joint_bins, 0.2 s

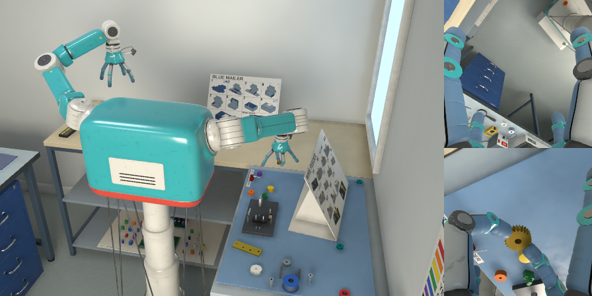R joints 66 58 -88 68 -85 63 -2, 520 -414 91, -1 0 -100, -91 -40 1, 20, tips 0 -17 111, 85 0 117, 0 16 111, -80 0 119. L joints 91 73 -55 100 -69 112 -37, 416 308 486, 0 0 -100, 0 -100 0, 126, tips 0 73 123, 73 0 123, 0 -73 123, -73 0 123. Torso joints 602. Base. Camera -1261 -555 1175, 85 20 -49, 23 -97 0

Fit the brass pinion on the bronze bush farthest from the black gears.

129 129 128 130 128 129 125 10 128 128 128 128 128 128 128 128 128 128 128 128 128 128 128 128 128 128 128 255 128 128 128 128 128 128 128 128 128 128 128 128 128 128 128 128
